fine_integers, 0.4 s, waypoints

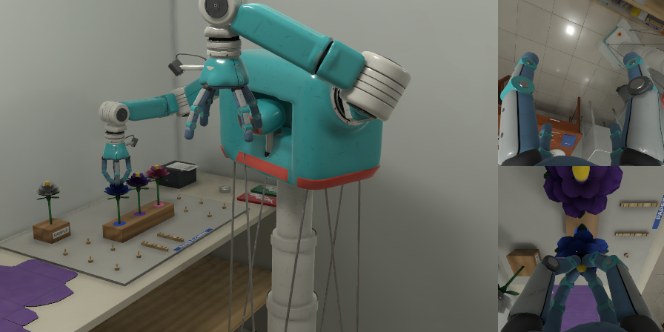R 295 -508 996, 2 -1 -100, 34 94 0, 8, tips 0 -10 123, 11 0 122, 0 11 123, -10 0 122. L 423 314 1339, 0 0 -100, 0 -100 0, 126, tips 0 73 123, 73 0 123, 0 -73 123, -73 0 123. Base. Camera 1009 1225 1590, -55 -78 -29, -82 57 0
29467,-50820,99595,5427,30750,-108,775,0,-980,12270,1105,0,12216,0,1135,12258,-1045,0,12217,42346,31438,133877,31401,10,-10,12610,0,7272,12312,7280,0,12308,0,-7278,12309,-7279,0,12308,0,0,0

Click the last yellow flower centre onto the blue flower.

29189,-50751,98161,5449,30811,-77,0,0,503,11391,-903,0,10903,0,-975,10842,961,0,10904,42428,31310,133874,31411,9,-48,12610,0,7273,12312,7281,0,12308,0,-7278,12309,-7280,0,12308,11,-3,5
